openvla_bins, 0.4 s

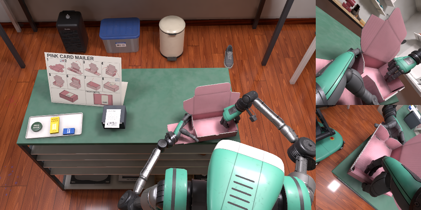R 394 102 1553, 26 51 82, -95 27 13, 26, tips 16 29 124, 24 70 126, 6 70 125, -10 41 62, -21 40 56. L 209 115 1538, 99 2 12, 5 85 -52, 96, tips 15 33 109, 22 -124 112, 4 -125 112, -12 -121 113, -28 -117 92. Base. Camera 2237, -2 -55 -83

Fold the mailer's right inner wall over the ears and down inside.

128 128 128 128 128 128 62 127 127 128 128 129 128 128 128 128 128 128 126 128 128 126 128 128 128 128 128 128 255 127 127 128 128 128 128 128 128 128 128 128 128 128 128 128 128 128 128
